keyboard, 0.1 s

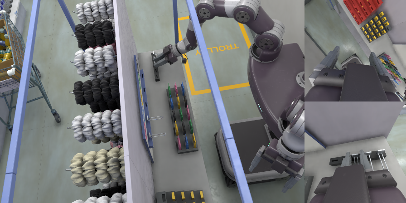R -117 1200 962, -86 50 -11, -12 1 99, 29. L 255 855 220, -24 92 -31, -79 0 62, 94. Base. Camera 1246, -10 86 51, 99 12 0

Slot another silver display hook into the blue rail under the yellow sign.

R> x17
